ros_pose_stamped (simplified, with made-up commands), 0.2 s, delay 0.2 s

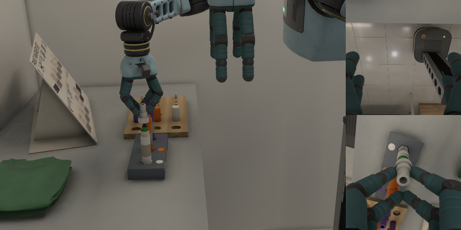R 471 1 171, 0 0 -100, 95 31 0, 15, tips 19 -15 131, 19 16 131, -19 5 129, -19 -7 129. L 292 361 377, 0 0 -100, 0 -100 0, 112, tips 19 66 131, 19 -66 131, -19 -66 131, -19 66 131. Base. Camera 362 1048 560, 3 -93 -37, -100 -2 -4
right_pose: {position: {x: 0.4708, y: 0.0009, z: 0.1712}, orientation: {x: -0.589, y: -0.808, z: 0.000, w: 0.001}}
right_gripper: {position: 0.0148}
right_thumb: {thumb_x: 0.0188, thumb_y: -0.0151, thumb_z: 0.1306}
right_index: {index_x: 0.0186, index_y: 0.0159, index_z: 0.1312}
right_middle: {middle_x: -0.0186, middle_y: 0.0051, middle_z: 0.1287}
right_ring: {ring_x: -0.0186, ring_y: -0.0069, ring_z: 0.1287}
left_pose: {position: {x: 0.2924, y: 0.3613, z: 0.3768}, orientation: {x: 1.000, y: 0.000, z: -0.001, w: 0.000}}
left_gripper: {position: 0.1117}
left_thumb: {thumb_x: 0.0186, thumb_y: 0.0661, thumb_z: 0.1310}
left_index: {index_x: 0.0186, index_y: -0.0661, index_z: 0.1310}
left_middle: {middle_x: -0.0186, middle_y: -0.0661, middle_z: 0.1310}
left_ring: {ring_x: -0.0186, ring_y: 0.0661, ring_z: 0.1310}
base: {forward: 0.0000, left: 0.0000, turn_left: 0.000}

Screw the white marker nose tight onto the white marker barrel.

right_pose: {position: {x: 0.4689, y: 0.0032, z: 0.1476}, orientation: {x: -0.589, y: -0.808, z: 0.000, w: 0.006}}
right_gripper: {position: 0.0003}
right_thumb: {thumb_x: 0.0188, thumb_y: -0.0070, thumb_z: 0.1275}
right_index: {index_x: 0.0186, index_y: 0.0021, index_z: 0.1262}
right_middle: {middle_x: -0.0186, middle_y: -0.0019, middle_z: 0.1256}
right_ring: {ring_x: -0.0186, ring_y: -0.0003, ring_z: 0.1255}
